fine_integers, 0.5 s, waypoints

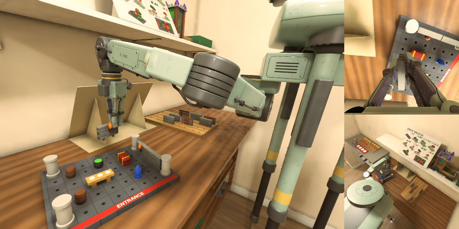R 674 254 154, 0 -1 -100, -100 9 0, 14. Base. Camera 254 662 355, 41 -87 -28, -90 -44 6
67444,25437,15373,21176,-23108,15,1445,0,0,0

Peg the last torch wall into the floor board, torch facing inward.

71264,35533,14156,17529,-26071,12,0,-4,-22,-1
